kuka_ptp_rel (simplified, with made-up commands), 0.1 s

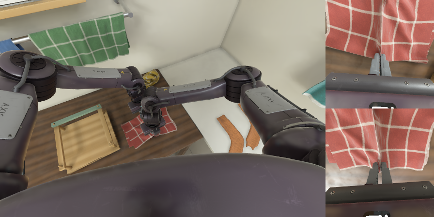R joints 68 14 -103 93 -71 -25 146, 371 4 833, 5 2 -100, 38 -93 0, 7. L joints 86 10 -125 75 -54 8 1, 484 53 833, -5 -2 -100, -38 92 0, 2. Torso joints 812. Base. Head -8 60. Camera 123 -9 1505, 49 -7 -87, -14 -99 0

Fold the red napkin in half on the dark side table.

R: PTP_REL {A1 0.15, A2 0.03, A3 0.17, A4 0.20, A5 -0.28, A6 0.10, A7 0.20}
R: GRIP(5.2)
L: PTP_REL {A1 0.20, A2 0.11, A3 0.13, A4 0.26, A5 -0.17, A6 0.02, A7 0.09}
L: GRIP(2.9)
